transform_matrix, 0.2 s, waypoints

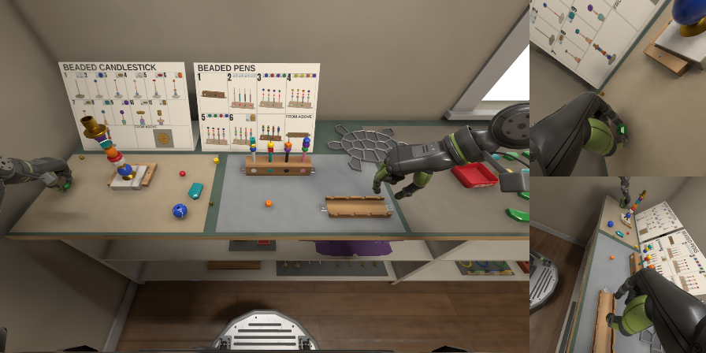R 381 -279 173, -1 0 -100, 35 94 0, 16, tips 15 25 124, 15 69 125, 7 43 74, -10 40 66, -21 39 59. L 522 649 16, 2 23 -97, -100 4 -1, 7, tips 15 -30 125, 15 -60 126, 6 -44 69, -10 -40 62, -21 -40 56. Base. Head 0 50. Camera 98 0 565, 64 0 -77, 0 -100 0
right matrix: -0.938 0.345 -0.014 0.381 0.345 0.938 0.001 -0.279 0.013 -0.003 -1.000 0.173; gripper: 0.016; thumb: 0.015 0.025 0.124; index: 0.015 0.069 0.125; middle: 0.007 0.043 0.074; ring: -0.010 0.040 0.066; little: -0.021 0.039 0.059
left matrix: -0.040 -0.999 0.020 0.522 -0.972 0.044 0.232 0.649 -0.233 -0.010 -0.972 0.016; gripper: 0.007; thumb: 0.015 -0.030 0.125; index: 0.015 -0.060 0.126; middle: 0.006 -0.044 0.069; ring: -0.010 -0.040 0.062; little: -0.021 -0.040 0.056
base: 0.000 0.000 0.000
head: 0.001 0.874

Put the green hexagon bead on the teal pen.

right matrix: -0.938 0.345 -0.014 0.381 0.346 0.938 0.001 -0.279 0.013 -0.004 -1.000 0.173; thumb: 0.015 0.025 0.125; index: 0.015 0.069 0.126; ring: -0.010 0.041 0.066; little: -0.021 0.039 0.058
left matrix: -0.040 -0.999 0.019 0.522 -0.972 0.044 0.233 0.647 -0.233 -0.010 -0.972 0.026; gripper: 0.000; thumb: 0.016 -0.037 0.123; index: 0.016 -0.053 0.124; middle: 0.006 -0.044 0.066; ring: -0.010 -0.040 0.060; little: -0.021 -0.039 0.055
